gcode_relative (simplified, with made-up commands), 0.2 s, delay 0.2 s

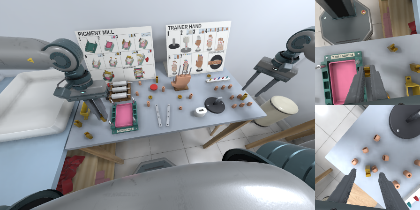R 414 -589 74, 0 0 -100, 83 55 0, 56. L 395 182 89, -19 1 -98, 1 100 1, 14. Camera 125 -16 500, 56 -11 -82, -19 -98 0

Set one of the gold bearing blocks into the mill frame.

T1 G91 G1 X-0.3 Y0.3 Z0.4
T2 G91 G1 X-0.1 Y0.3 Z0.0 A0.0 B0.0 C0.0 S0.0
